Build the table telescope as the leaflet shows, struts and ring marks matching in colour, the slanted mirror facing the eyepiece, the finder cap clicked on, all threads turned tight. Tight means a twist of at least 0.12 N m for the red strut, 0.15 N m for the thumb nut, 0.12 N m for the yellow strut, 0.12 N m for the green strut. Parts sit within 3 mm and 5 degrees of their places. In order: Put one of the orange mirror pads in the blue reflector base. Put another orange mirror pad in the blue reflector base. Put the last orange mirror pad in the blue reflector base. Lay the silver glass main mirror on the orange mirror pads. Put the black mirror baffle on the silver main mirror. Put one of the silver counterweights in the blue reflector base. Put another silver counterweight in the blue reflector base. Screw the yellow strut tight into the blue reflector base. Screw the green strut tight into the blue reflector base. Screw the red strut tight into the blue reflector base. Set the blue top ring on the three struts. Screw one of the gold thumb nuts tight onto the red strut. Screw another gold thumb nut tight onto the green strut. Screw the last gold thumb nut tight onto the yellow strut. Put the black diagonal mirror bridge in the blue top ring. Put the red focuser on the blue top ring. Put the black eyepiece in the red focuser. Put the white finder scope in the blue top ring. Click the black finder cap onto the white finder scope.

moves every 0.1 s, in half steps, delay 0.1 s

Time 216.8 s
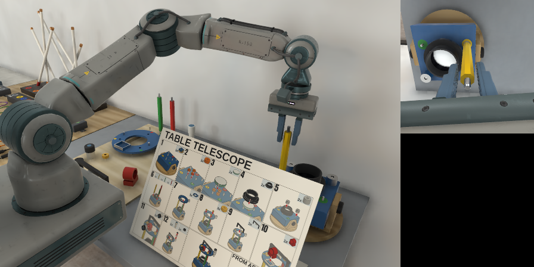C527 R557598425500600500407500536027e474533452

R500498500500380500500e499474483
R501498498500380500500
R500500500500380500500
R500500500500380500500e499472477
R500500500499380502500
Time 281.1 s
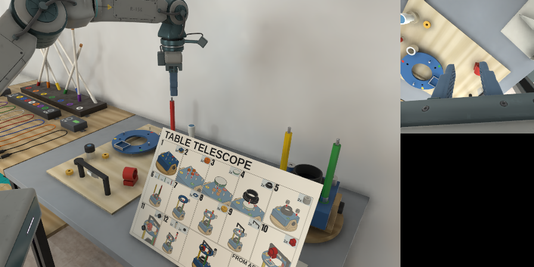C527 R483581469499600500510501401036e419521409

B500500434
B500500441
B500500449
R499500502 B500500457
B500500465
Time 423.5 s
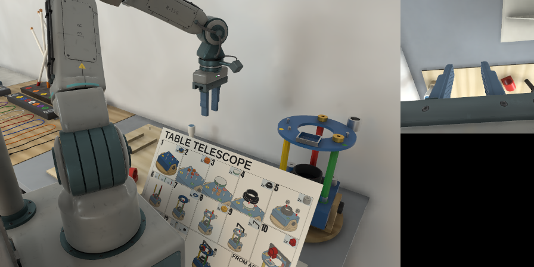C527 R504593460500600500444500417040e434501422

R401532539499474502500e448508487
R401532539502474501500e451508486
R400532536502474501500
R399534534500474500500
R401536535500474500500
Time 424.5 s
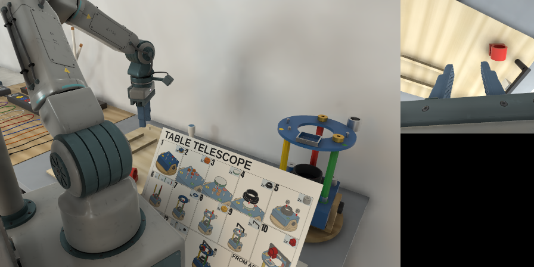C527 R451611478500600500489500401040e409507416

R399538522502474501500
R400540520500474500500e459530497
R399542518500474500500e459534497
R398544515501474503500e462534496
R398544510501474503500
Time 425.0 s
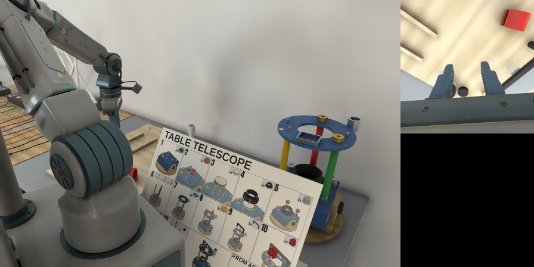C527 R424622484500600500513500401040e399514415

R401544505500474500500
R400546498500474500500
R404550486502474501500
R405550474502474501500
R419548456502478501500e465520473
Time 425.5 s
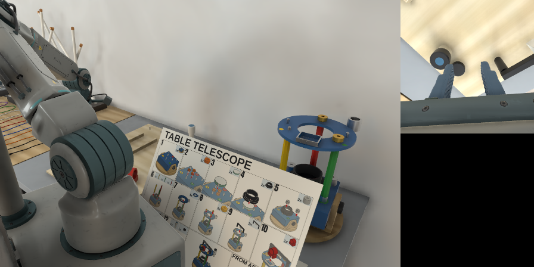C527 R398634483499600500536501407040e389523413

R438544441500482500500
R462536433499488502500e492488476
R482524439e506476483
R498514456500498500500e506480488
hold
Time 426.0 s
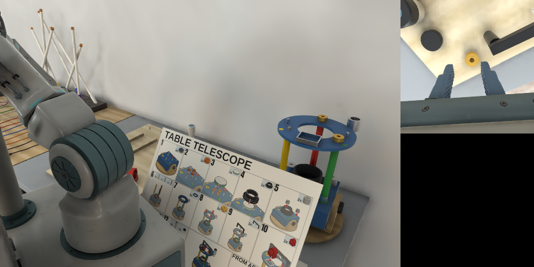C527 R386644468498600500546501411040e384523407

R500500496500500500500
hold
hold
R504520502
R508540506501498498500
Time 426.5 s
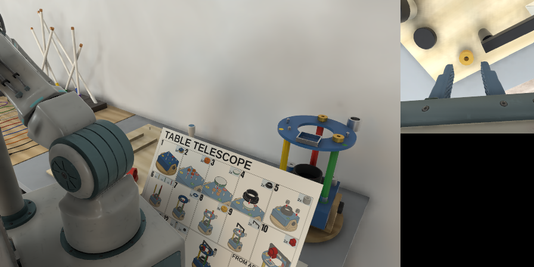C527 R386644467499600501547501412040e385522406

R506548505
R501538503
R501522498
hold
hold
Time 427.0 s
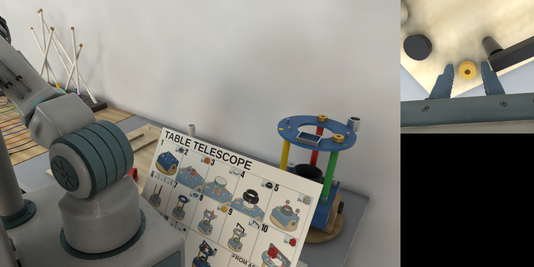C527 R387653468499600501547501412040e384528410

hold
R500500500500500500475
hold
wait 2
R500496500
R496476507
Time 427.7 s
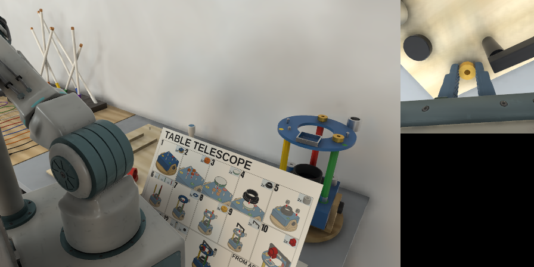C527 R387653468499600501547501412024e384528411

R495452518
R510430532500498500500e512474490
R534420540500496500500e523466498
R559422537500494500500e538458506
R579428530500492500500e546456510
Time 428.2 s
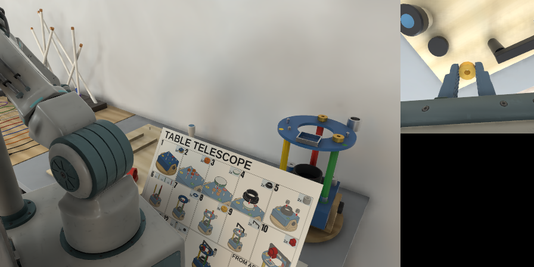C527 R389640474499600501549501413024e386522409

R592434523498492499500
R596438518498492499500
R597444512500492500500
R599446508500492500500
R602448507500492500500e551466506
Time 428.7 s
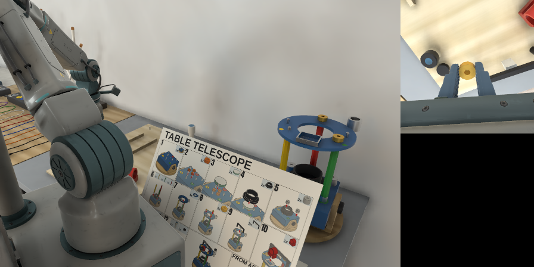C527 R413623480499600501555501416024e400510411

R603452506500490500500e548470507
R603454501500490500500
R606454500500492500500
R606454499500492500500
R605456498498492499500
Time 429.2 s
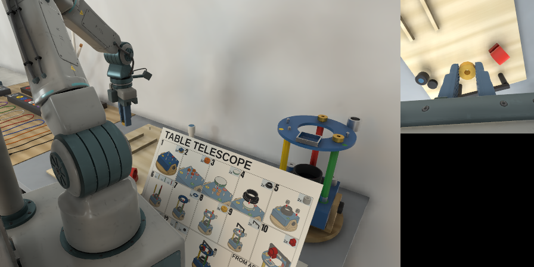C527 R440610481499600501562501421024e415502413

R606458496499492497500
R607460494501492498500e546486506
R606460491500492500500e546488506
R607460490500492500500e550490508
R607462490500492500500e553492507
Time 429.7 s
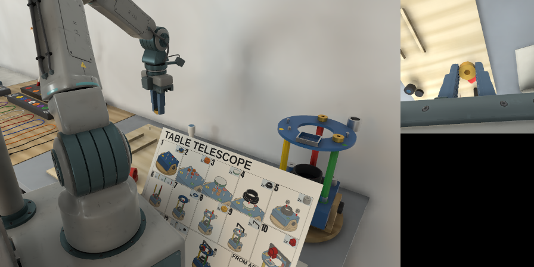C527 R468599479500600501567501426024e428497414

R608464486500492500500e552494509
R608464483500492500500
R607466481500492500500
R608468479500492500500
R606468478501492498500
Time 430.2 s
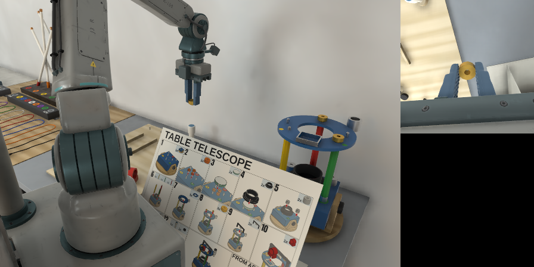C527 R497590475499600501573501431024e443495416

R606470473501492498500
R606470469498492499500e552510513
R606472465498492499500e552512513
R602476463500490500500e555510510
R602478456500490500500e559508503
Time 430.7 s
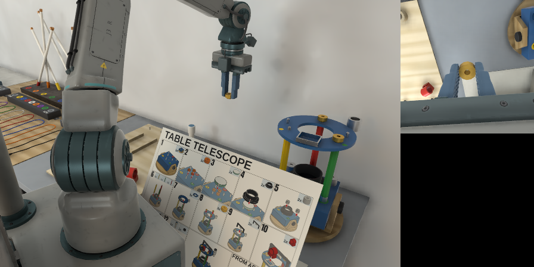C527 R525582468500600500578500437024e457497419

R601480448500492500500e559508499
R595484441501492498500e556508495
R589488431501492498500
R576496418500492500500
R563504409500492500500
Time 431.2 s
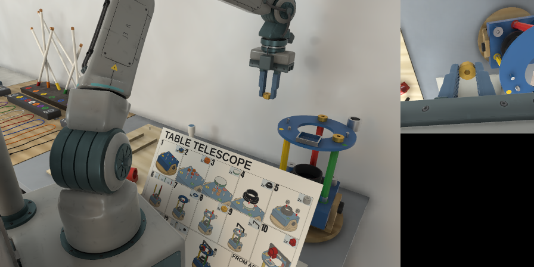C527 R550577454500600500583500444024e472499418

R540512406500494500500
R520518409500496500500e509486473
R503522428
R498522452
R497514476498500499500
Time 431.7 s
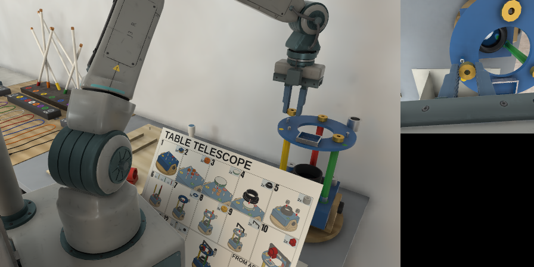C527 R560581431500600501585501448024e478496411

hold
hold
hold
R501500498
R497502496
